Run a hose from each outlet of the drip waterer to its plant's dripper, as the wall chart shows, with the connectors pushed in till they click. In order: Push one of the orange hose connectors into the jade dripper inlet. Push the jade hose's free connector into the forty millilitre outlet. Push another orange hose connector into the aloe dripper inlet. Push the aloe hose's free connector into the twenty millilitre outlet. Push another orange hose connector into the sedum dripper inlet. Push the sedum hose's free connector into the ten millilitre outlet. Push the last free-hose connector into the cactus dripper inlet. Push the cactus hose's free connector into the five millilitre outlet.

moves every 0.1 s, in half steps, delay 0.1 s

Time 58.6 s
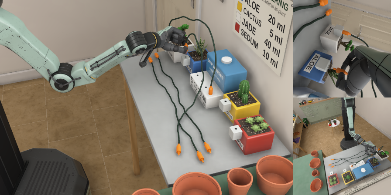C537 R535692586593536497504496600002t523541628i525569631m508554575r487552567e405704556

R500510500501500497500
R500510500
R500512500
R500510500
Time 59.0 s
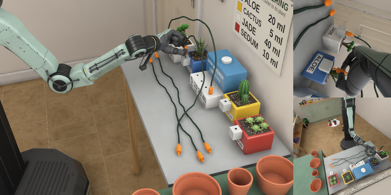C537 R535694586594534497504496600002t523541628i525569631m508554575r487552567e403705556

R499510498
R499508498
R500508500
R500510500
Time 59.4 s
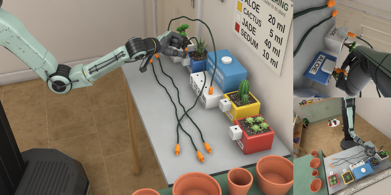C537 R535696586594534497504496600002t523541628i525569631m508554575r487552567e402705556

R500512500t501512495i502488493m500500501
R500514500t502514494i503486492
R500516500t502516493i503484491
R502514499t503517491i503482489
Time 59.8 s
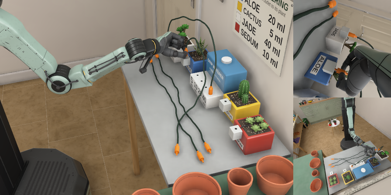C537 R535698586594534497504496600001t522541628i525569631m508554575r487552567e402706556

R501516497501500502500t504519490i502480487
R499518496503500501500t504520489i501479486
R501518497503500501500t505520489
R502518499504500502500
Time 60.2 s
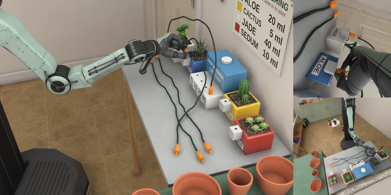C537 R535698586594533498504494600001t521542628i524569631m508554576r487552567e401706556

R501518497504500502500
R501520497503500501500
R501522497503500501500
R501524497504500502500
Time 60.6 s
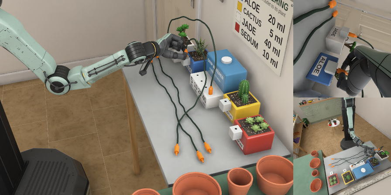C537 R535699586594533499505491600001t521542628i525569631m508554576r487552567e401706555

hold
R502526499
R502528499
hold
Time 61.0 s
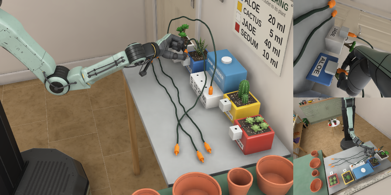C537 R535699586594533499505489599001t520542628i525569631m508554576r487552567e400706555

hold
hold
R504506502492500503500t503515493i503484491
R503496505487500502500t501505498i501494498
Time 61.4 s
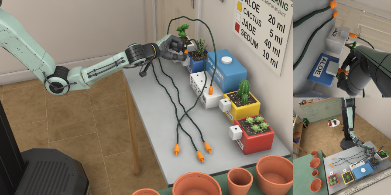C537 R535700586594533499505489599001t520542628i525569631m508554576r487552567e400707555

R503494505490500499500t499500500i500500501
Rt500499500i500501500
R502496499i500501500
Rt500500499i500501499
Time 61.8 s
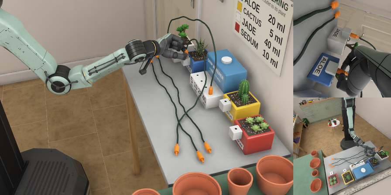C537 R535699586594534497505496600003t521540629i525570632m508554576r487552567e401706556

Rt499498499i499503499
Rt500493499i499509499m500499504r500499503
Rt501490502i499510499m500498508r500499506
Rt501494501i499506500m500498509r500499506
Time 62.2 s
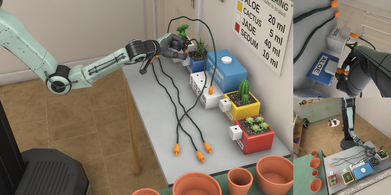C537 R535699586594534497505496600011t521535627i524577630m508554578r487551569e401706556

Rt501500501i499501501m500499508r500499507
Rm500500506r500499506
Ri500499500r500498505
hold
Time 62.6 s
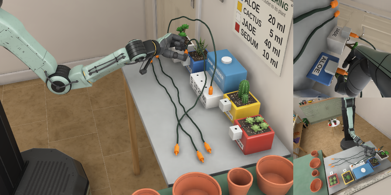C537 R535699586594534497505496600014t522533629i523580631m508552587r487550577e401706556

hold
R493498500m500500501
R483494499
R469486494
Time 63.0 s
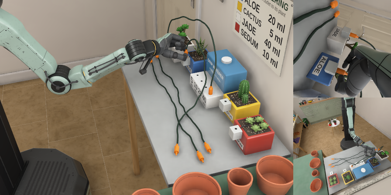C537 R535699586594534497505496600013t522533629i523579631m508552589r487548579e401706556

R457476486501504502500
R443464468502508503500
R433452451503514505500
R431446433506520506500
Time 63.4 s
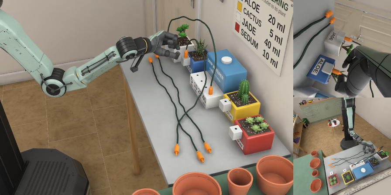C537 R525694582594535494508495600013t522533629i523579631m508552590r487548579e395710555

R436444418506524506500
R451456408508532509500
R469474400511540512500
R492492390513550513500
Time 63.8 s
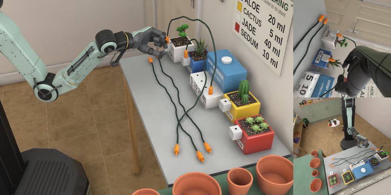C537 R511683565589540479526491596013t522533629i523579631m508552590r487548579e388713552

R509506384516556516500
R517510381516558516500
R519514377516560516500
R519520377514560514500
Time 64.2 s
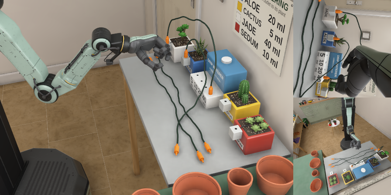C537 R511684535567555450567485573013t522533629i523579631m508552590r487548579e393710548

R518526380514556514500
R515536379512552514500
R515544379512548514500
R515550379511546512500
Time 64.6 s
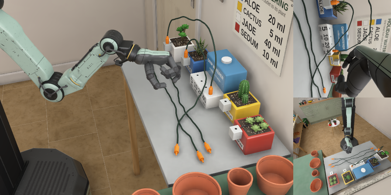C537 R513690511540566437589487543013t522533629i523579631m508552590r487548579e399707544

R515552382511544512500
R512556388509542511500
R512556398509540511500
R510554421508534509500
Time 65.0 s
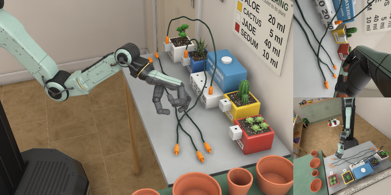C537 R515702485511575435599494510013t522533629i523579631m508552590r487548579e407700537

R507548445506526506500
R502534470504518502500
R501520487501510502500
R501510494501504502500
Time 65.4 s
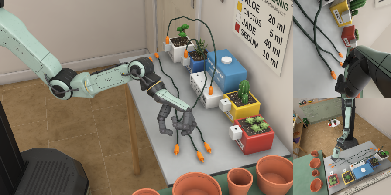C537 R515713471493579439599499488013t522533629i523579631m508552590r487548579e413695533

R501506497
hold
R500502500
hold
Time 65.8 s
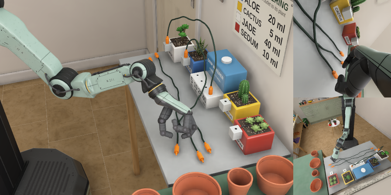C537 R515715471492579439599500487013t522533629i523579631m508552590r487548579e413695533

hold
R500510493
R499520484
R497530478
R496536476500498500500
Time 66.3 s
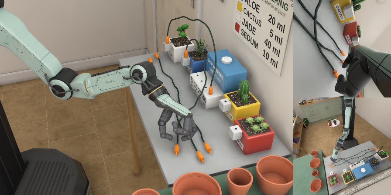C537 R515717469492579439599500487013t522533629i523579631m508552590r487548579e412695532

R496534483
R499526491t500501500i500498500
R502516499t501505500i501495500
R500510500
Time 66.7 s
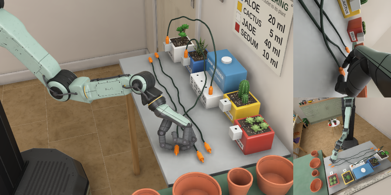C537 R514724465492579439599500487013t522534629i523579631m508552590r487548579e411696531

R498510501t500504500i500495500
Ri501495500
hold
Rt500501500i500495501
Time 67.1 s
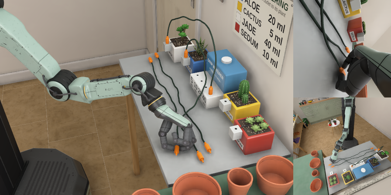C537 R515724465493579439599499488006t522538629i524575630m508552590r487548579e411696531

Rt500502500
Ri500495501
Rt500499500i500497500
Rt501503498i501495498m500500499r500500499
